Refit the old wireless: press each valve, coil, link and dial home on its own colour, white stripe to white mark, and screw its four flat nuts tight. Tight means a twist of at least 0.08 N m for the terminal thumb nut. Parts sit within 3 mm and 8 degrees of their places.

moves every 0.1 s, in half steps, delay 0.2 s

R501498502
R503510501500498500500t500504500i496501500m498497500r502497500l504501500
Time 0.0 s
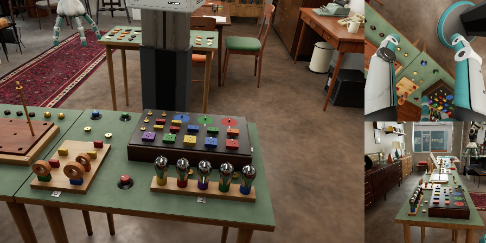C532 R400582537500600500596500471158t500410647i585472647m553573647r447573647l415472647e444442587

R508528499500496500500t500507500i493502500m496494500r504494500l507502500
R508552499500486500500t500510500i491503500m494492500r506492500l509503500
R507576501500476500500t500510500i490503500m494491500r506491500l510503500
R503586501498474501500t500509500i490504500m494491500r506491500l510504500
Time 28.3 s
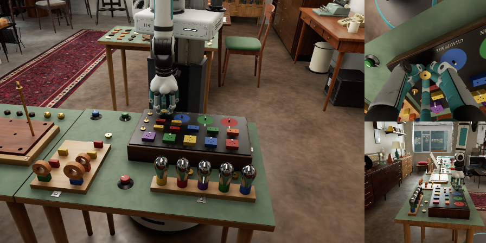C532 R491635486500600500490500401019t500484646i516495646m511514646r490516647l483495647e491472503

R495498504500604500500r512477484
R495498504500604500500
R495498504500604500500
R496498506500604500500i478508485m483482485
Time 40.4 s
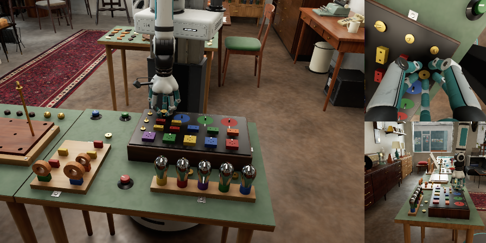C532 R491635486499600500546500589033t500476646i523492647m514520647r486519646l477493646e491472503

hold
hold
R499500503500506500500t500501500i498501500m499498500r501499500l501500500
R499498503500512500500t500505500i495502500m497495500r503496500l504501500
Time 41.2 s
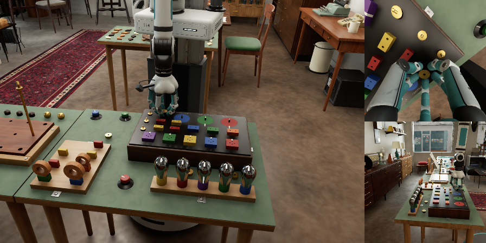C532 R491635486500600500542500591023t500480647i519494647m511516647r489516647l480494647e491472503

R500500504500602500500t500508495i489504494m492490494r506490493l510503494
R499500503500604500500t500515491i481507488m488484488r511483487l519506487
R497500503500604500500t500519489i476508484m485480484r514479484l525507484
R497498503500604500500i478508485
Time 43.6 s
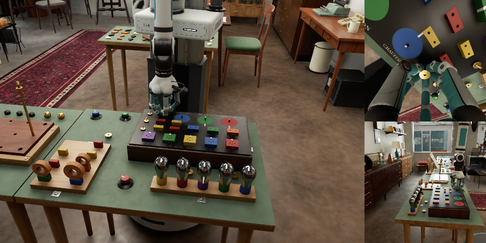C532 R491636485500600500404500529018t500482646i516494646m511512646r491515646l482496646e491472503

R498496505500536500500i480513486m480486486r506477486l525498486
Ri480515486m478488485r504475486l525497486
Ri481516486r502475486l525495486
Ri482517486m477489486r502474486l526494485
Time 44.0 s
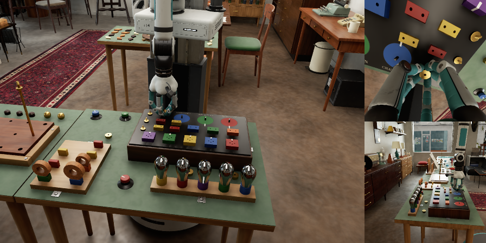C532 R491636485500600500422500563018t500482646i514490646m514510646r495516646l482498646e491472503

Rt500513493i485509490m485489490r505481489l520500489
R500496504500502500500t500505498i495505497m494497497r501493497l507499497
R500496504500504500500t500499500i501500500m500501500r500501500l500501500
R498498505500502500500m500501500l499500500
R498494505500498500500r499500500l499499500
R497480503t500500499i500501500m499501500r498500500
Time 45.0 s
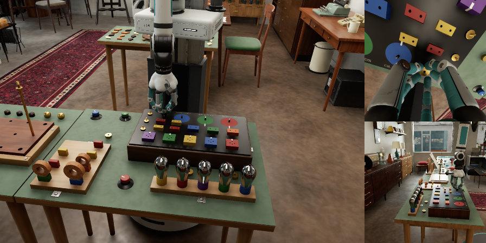C532 R489630485500600500421500561024t500479646i517490646m515512646r493518646l480497646e489467508

R451494487500454500500i504502501r495501501l498497501
R456500489500452500500r497500501
R454500490500452500500m500502500l499499500
R455502491500452500500m500501500l500499500
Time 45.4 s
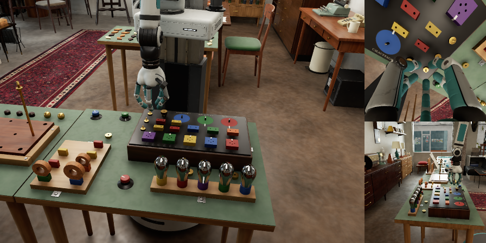C532 R478627482500600500406500533037t500473646i525491646m516520646r486522646l475493647e481467510

R457506491498452501500
R458506490498452501500
R458506488501452502500
R457508491501452502500
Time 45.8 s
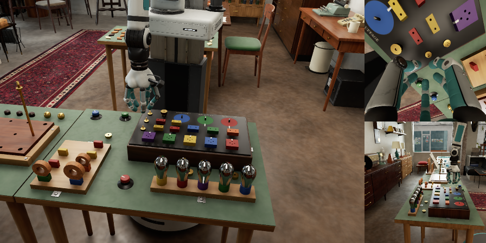C532 R469628480500600500400500498038t500473646i525492647m516521646r485522647l474492647e475469509

R457508491500450500500
R457508491500450500500
R458510490500452500500
R459512492500454500500
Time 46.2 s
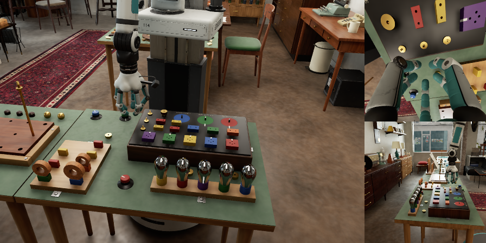C532 R460630477500600500408500462038t500473646i525492647m516521646r485522647l474492647e469471508

R459514492498454501500
R459514492498452501500
R460516489500452500500
R456528489500456500500
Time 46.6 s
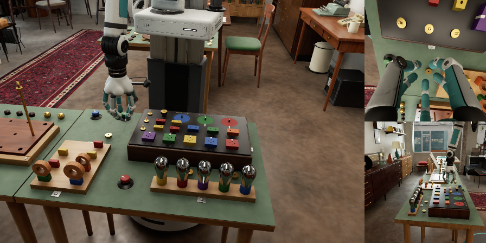C532 R451633475500600500427500432038t500473646i525492647m516521646r485522647l474492647e463475506

R453538488500460500500
R464540492500474500500
R481534497499488503500
R494518501
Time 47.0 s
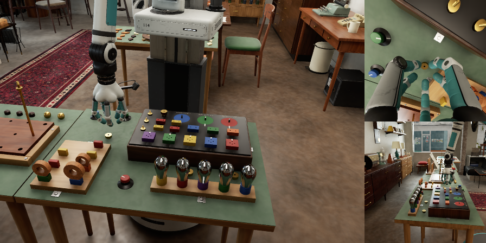C532 R441640472501600500451501413038t500473646i525492647m516522646r485522647l474492647e457483503

hold
hold
hold
R496510502499474498500
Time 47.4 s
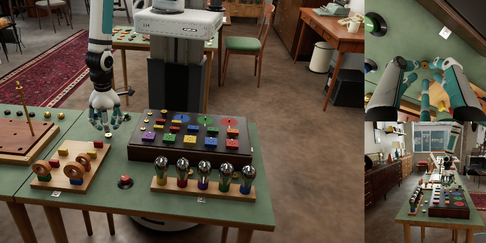C532 R440644471500600500454500411038t500473646i525492647m516522646r485522647l474492647e456485502

R495524502499450498500
R495534502500444500500
R496538502500450500500
R499534503500470500500
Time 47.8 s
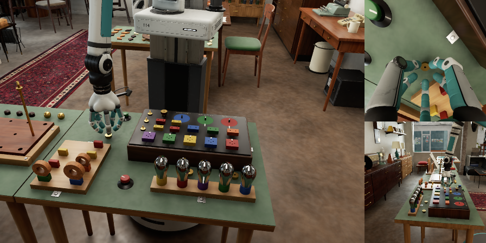C532 R439648471500600500481500402038t500473646i525492647m516522646r485522647l474492647e454489500

R501524502
R501512502
hold
hold
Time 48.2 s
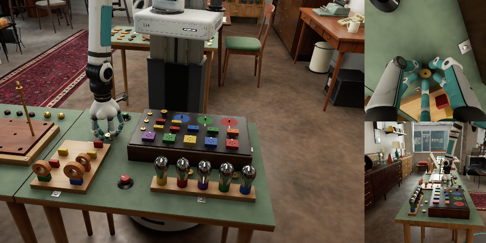C532 R439654471500600500494500400038t500473646i525492647m516522646r485522647l474492647e453494497

hold
R501498502t500503500i497501500m498498500r502497500l503501500
Rt500506500i493502500m496495500r504494500l507502500
Rt500509500i490503500m494492500r506491500l510503500
R501498502t500511501i489504500m493491500r506491500l511503500
Rt500507501i494502500m497496500r503495500l506502500
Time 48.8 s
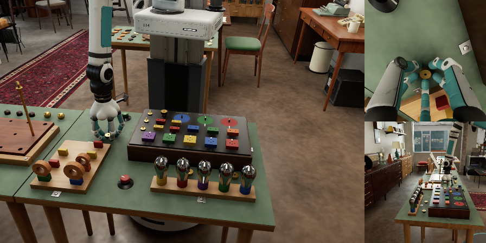C532 R439654471500600500494500400031t500476646i522493647m514519647r487519647l478493647e453494497

Rt500500499i497501499m499499499r502498499l502501499
Rt500506495i489504493m494491494r508490493l511504493
R501498502t500512492i480507487m488484488r513483487l520506487
R501482502500496500500t500517490i475508483m485480484r516479483l524508483
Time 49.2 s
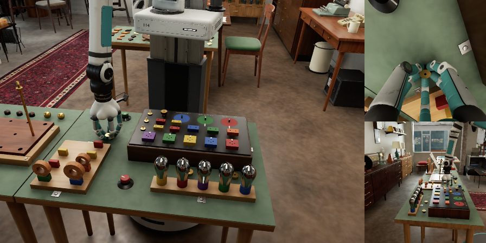C532 R439654471500600500494500400022t500481647i518494648m512516647r489515648l482494648e453494497

R503464503500490500500
R508460503500478500500t500515491r515480484l523507485
R512464501500466500500
R514466503500460500500i476509483
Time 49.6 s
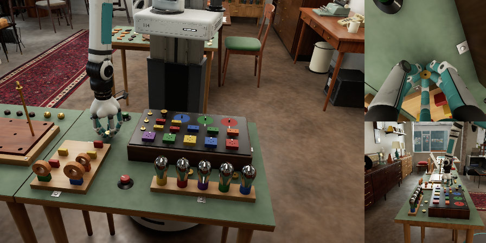C532 R440650471500600500500500400019t500483646i517494647m510514646r490514647l484495646e455489500

R514466503500458500500r514480484
R514472503500454500500
R514478503500452500500
R517482504500452500500
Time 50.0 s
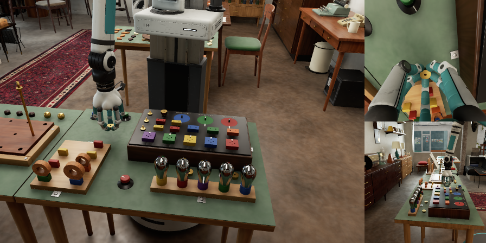C532 R443643472500600500530500405019t500483646i517494647m510514646r490514647l484495646e458483502

R517480504500452500500
R517482504500452500500
R519484503500452500500
R520484502500452500500i477509484m487480485
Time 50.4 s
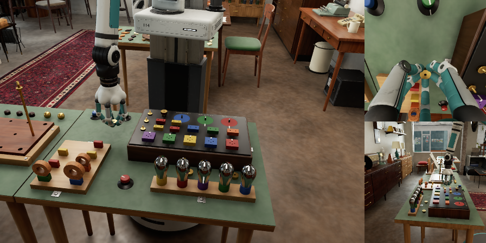C532 R446639472500600500562500422019t500483646i517494647m510514646r490514647l484495646e461480503

R521484504500452500500
R519486505499452498500
R519488505499452498500
R521488504500452500500
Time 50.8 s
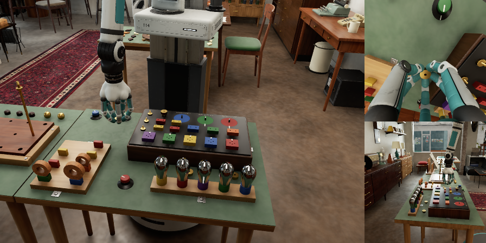C532 R451636472500600500586500449019t500483646i517494647m511514646r490514647l484495646e464477504

R521486504500452500500
R521488504500452500500
R521488504500452500500
R523488503500452500500
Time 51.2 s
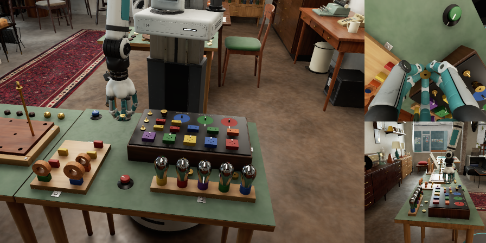C532 R456633473500600500599500483019t500483646i517494647m511514646r490514647l484495646e468474505

R523490503500452500500
R521490504500450500500
R521490504500452500500
R521490504499452498500
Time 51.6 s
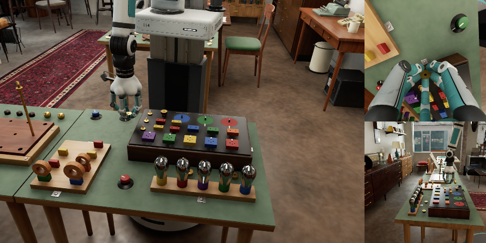C532 R461631473500600500598500520019t500483646i517494647m511514646r490514647l484495646e471472506

R526490504499450498500i476510484l522507486
R537486506500440500500
R551486506500434500500
R548494505500452500500
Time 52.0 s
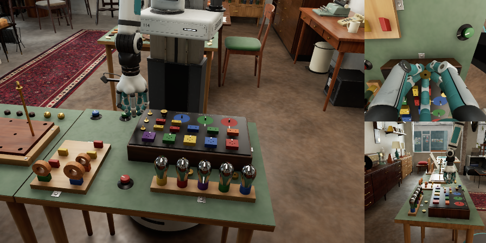C532 R466629473500600500583500555019t500483646i517494647m511514646r490514647l484495646e476470507

R535502504500476500500
R517502504500490500500
R503500503
hold
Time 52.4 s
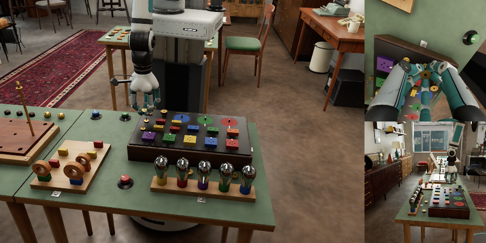C532 R475629474499600500563500578019t500483646i517494647m511514646r490514647l484495646e481470507

R499498503499502498500
hold
hold
R498510501
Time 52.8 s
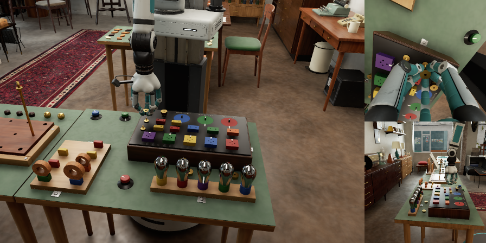C532 R476629474500600500562500578019t500483646i517494647m511514646r490514647l484495646e481470507

R496522500
R496526500
R498520501
R499510503
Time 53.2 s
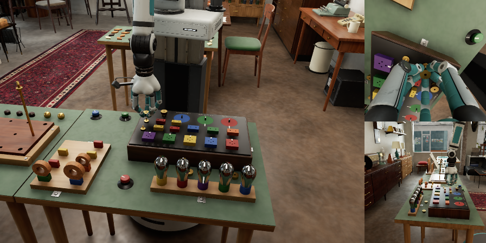C532 R475632474500600500563500578019t500483646i517494647m511514646r490514647l484495646e480473504

R499504503
hold
hold
R499502503
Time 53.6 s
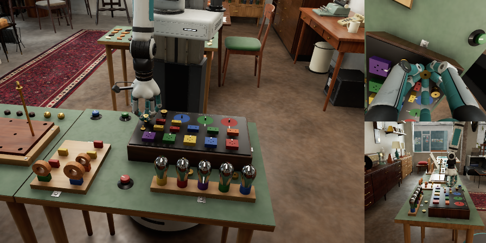C532 R475634474500600500563500578019t500483646i517494647m511514646r490514646l484495646e480474503

R499504503498504501500
R498504501500526500500
R498502501500554500500
R498502501500580500500
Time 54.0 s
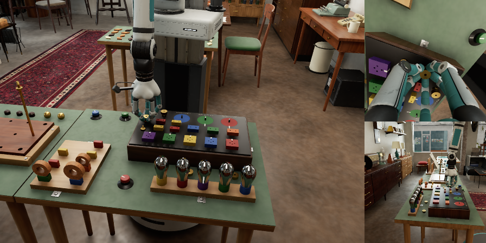C532 R476635474500600500568500573019t500483646i517494647m511514646r490514646l484495646e480474502

R498502501500596500500i476511483m488480486r515480485
R498502501500602500500
R499502503498604501500
R499502503498606501500
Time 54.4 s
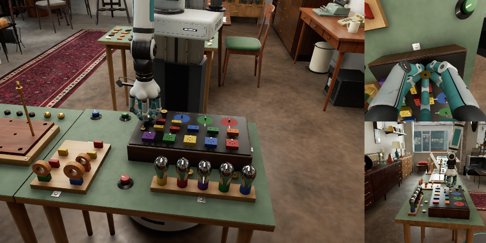C532 R475635474500600500599500516019t500483646i517494647m511514646r490514646l484495646e480474502

R499502503499606498500
R498502501499604498500
R498502501500604500500
R499502503500606500500
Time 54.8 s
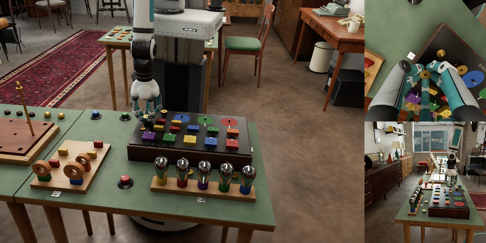C532 R475635474500600500581500442019t500483646i517494647m511514646r490514646l484495646e480474502

R499502503500606500500
R498502501500604500500
R498502501498604501500
R498502501498606501500
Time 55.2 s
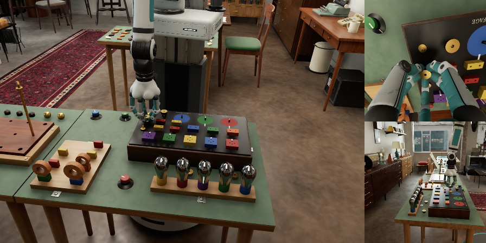C532 R475635474500600500517500401019t500483646i517494647m511514646r490514646l484495646e480474502

R500502500499606498500
R498502501499604498500
R498502501500604500500
R500502500500604500500m486481486
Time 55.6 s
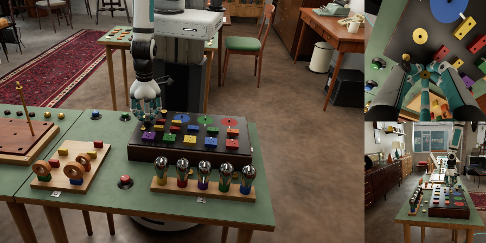C532 R475635474500600500443500418019t500483646i517494647m511514646r490514646l484495646e480474502

R500502500500606500500
R498502501498606501500
R498502501498604501500
R498502501500604500500
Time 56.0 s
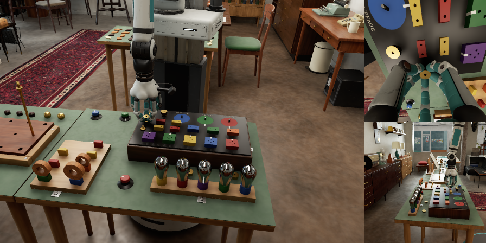C532 R475635474500600500402500481019t500483646i517494647m510514646r490514647l484495646e480474502

R498502501499606498500
R498502501497606499500
R498502501500604500500
R498502501500604500500
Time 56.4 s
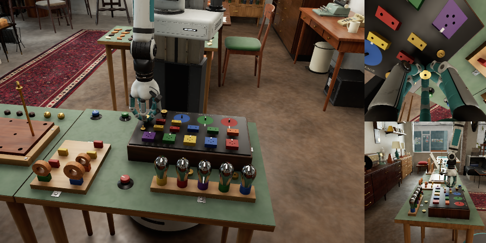C532 R476635474500600500417500556019t500483646i517495646m510514646r490514647l484495646e480474502

R498502501500604500500
R498502501500604500500
R498502501498574501500
R498502501498532501500
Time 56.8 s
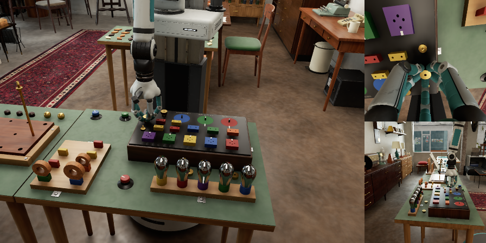C532 R476635474500600500479500598019t500483645i517495646m510514646r490514647l484495646e480475502

hold
hold
Rt500510495i483507490m492486492r511487491l515504492
R498502501500498500500t500502499i496502498m498497498r503497498l504501498
R498502501500496500500t500499500i501500500m500501500r499500500l499500500
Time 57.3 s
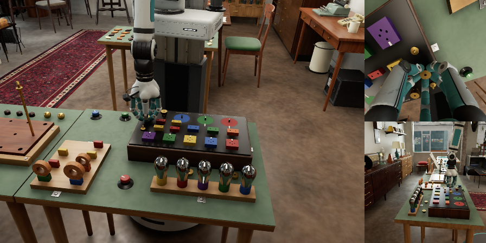C532 R476635474499600500493500600019t500483645i517495647m510515646r490514647l484495646e480475502

R498502501499494498500
R499500503499488498500t500499500m500500499r500500499
R499496503500480500500t500499500i501499500m501500500l499500500
R499496503500458500500t500496500i503498500m502502500r499503500l497499500
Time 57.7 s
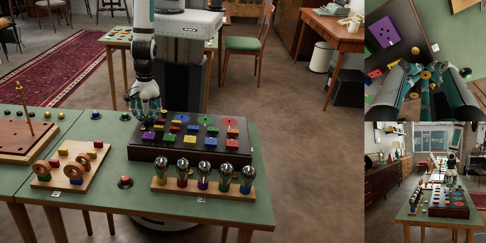C532 R476635474500600500487500599023t500481646i518494647m511517647r488516647l482494647e480474502

R499498503500436500500t500496499i504498499m503503499r498504499l496499499
R497498503500414500500t500497500
R499498503500400500500i503499500m502502500r498503500l497499500
R499498503500394500500t500499501
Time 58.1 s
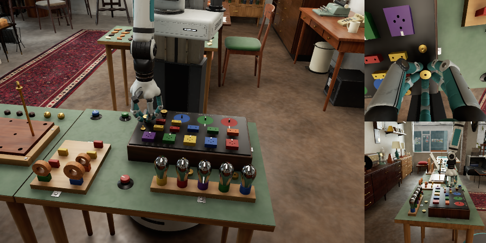C532 R475635474500600500445500584030t500477645i521493646m513519646r487518646l479493646e480474502

R499498503500392500500t500499501
R499498503500392500500
R499498503500394500500
R499500503500394500500t500499500
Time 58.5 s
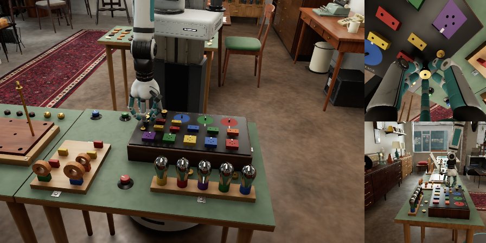C532 R476635474499600500402499519033t500476646i523492647m515520646r486520647l477493646e480474502

R499500503500392500500
R499498503500392500500
R499498503502394499500
R499498503502394499500
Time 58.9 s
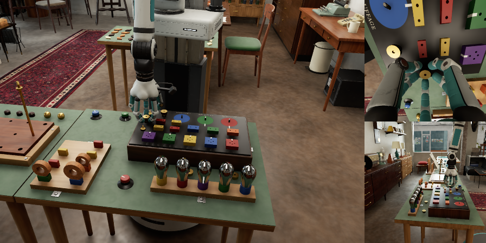C532 R476635474499600500418499442033t500475646i523492647m515520646r485520647l477493646e480474502

R499498503500392500500
R498498501500392500500
R498500501500392500500
R499500503500392500500
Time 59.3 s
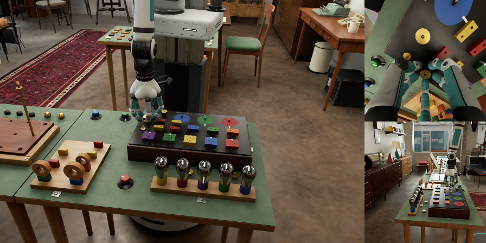C532 R476635474500600500485500401033t500475646i523492647m515520646r485520647l477493646e480474502

R499498503500392500500
R499498503500392500500
R499498503500394500500
R499498503500394500500
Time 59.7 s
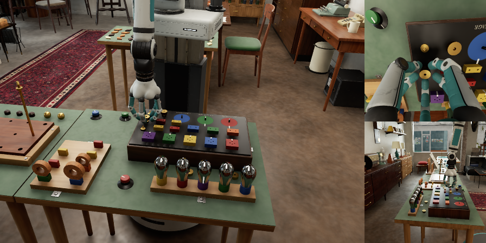C532 R476635474500600500561500421033t500475646i523492647m515520646r485520647l477493646e480474502

R499498503500392500500
R499498503500392500500
R499498503500392500500
R499498503500392500500
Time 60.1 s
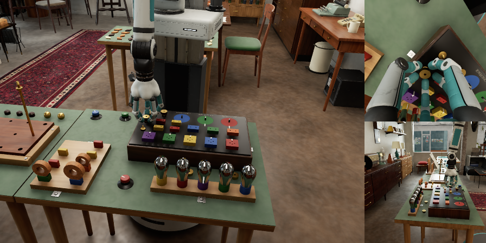C532 R476635474500600500599500489033t500475646i523492647m515520646r485520647l477493646e480474502

R498500501500394500500
R498500501500394500500
R499498503500400500500
R499498503500436500500
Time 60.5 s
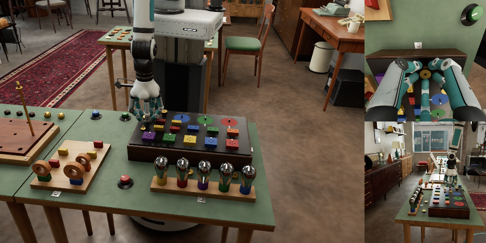C532 R476635474500600500577500564033t500475646i523492647m515520646r485520647l477493646e480474502

hold
hold
hold
R499498503500504500500t500503500i497501500m498498500r502497500l503501500
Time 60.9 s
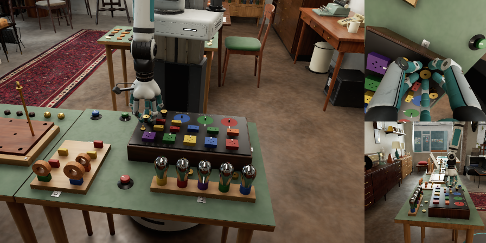C532 R476635474500600500556500583033t500475646i523492647m515520646r485520647l477493646e480474502

R499498503500510500500t500507500i494502500m496495500r504494500l506502500
R499498503499526498500t500510500i490503500m494492500r506491500l509503500
R499498503499546498500t500503500i497501499m499498499r502497499l502500499
R499498503500572500500t500506496i491503494m495493495r506492494l509503495
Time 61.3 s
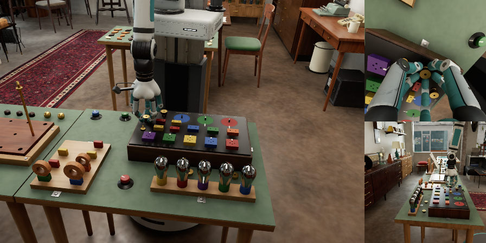C532 R476635474500600500564500577023t500481647i519494647m512517647r488516647l482494647e480474502

R499500503500594500500t500511493i484506489m491487490r510487489l516504490
R499498503500604500500t500516490i477508485m487482486r514481485l523507485
R499496503500604500500i478508486m488483488r512483487l521506487
R499496503500604500500r512483487
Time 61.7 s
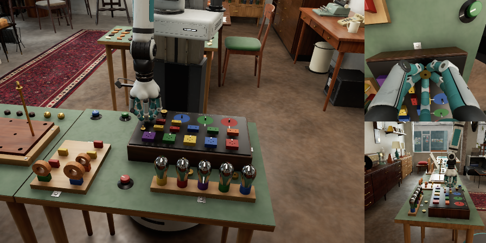C532 R476635474500600500597500523019t500482646i517494646m510515645r490514645l484495645e480474502

R499496503500606500500
R499496503500606500500
R499496503500604500500
R499496503500604500500
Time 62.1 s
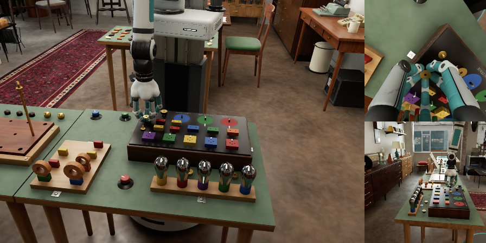C532 R475635474500600500585500448019t500482645i517494646m510515645r490514645l484495645e480474502

R499496503500606500500
R499496503500606500500
R499496503500604500500
R501496502500604500500
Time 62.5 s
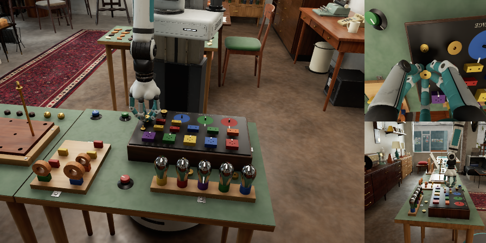C532 R475635474500600500523500403019t500483645i517494645m510515645r490514645l484495645e480475502

R501496502497606499500
R499496503497606499500
R499496503500604500500
R501496502500604500500
